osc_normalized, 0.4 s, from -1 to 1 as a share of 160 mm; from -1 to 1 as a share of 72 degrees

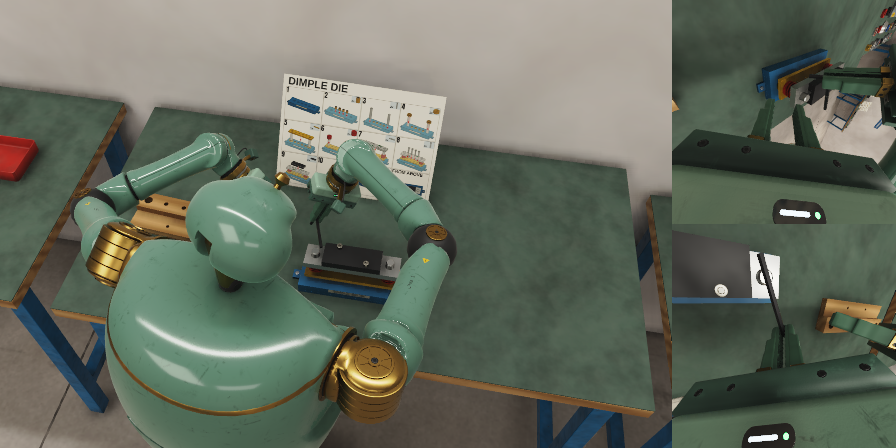R 465 96 160, -25 34 -90, -53 73 43, 5. L 422 186 155, 0 -71 -71, 0 -71 71, 27. Base. Camera -340 -391 1352, 54 29 -79, 48 -88 0

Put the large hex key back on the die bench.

[0.091, 0.215, -0.098, 0.131, 0.063, -0.265, 1.00, 0.000, 0.000, 0.000, 0.000, 0.000, 0.000, 0.52, 0.000, 0.000, 0.000]
